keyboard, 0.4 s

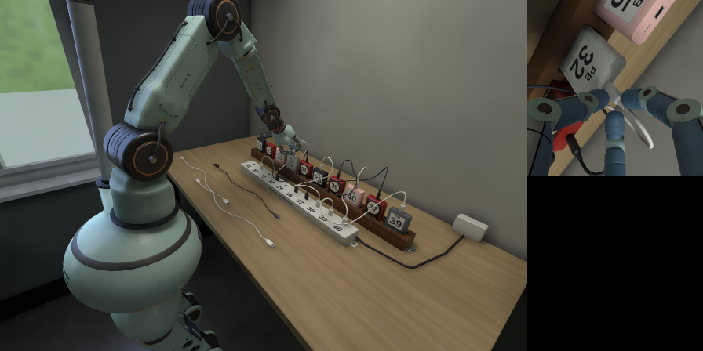R 140 417 1012, 47 76 44, 56 -65 52, 13, tips 0 -15 146, 13 8 146, -12 7 146. Base. Camera 556, 2 48 88, 100 -3 0

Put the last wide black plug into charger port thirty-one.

> a5 r9 s4
